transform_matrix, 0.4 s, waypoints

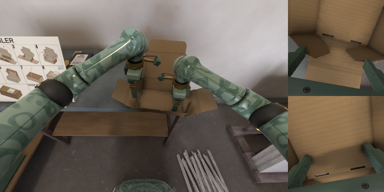R 510 -152 15, 0 0 -100, 99 -15 0, 100. L 545 34 87, 2 0 -100, -99 14 -2, 109. Base. Head 0 52. Camera 183 1 467, 62 0 -78, 0 -100 0
right matrix: 0.152 0.988 0.002 0.510 0.988 -0.152 0.001 -0.152 0.001 0.001 -1.000 0.015; gripper: 0.100
left matrix: -0.143 -0.989 0.021 0.545 -0.990 0.143 -0.005 0.034 0.002 -0.022 -1.000 0.087; gripper: 0.109
base: 0.000 0.000 0.000
head: 0.000 0.901

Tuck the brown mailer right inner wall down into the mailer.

right matrix: 0.152 0.988 0.006 0.509 0.988 -0.152 0.001 -0.152 0.002 0.006 -1.000 0.009
left matrix: -0.145 -0.989 0.008 0.540 -0.989 0.145 -0.006 0.010 0.004 -0.009 -1.000 0.078; gripper: 0.110
head: -0.001 0.901
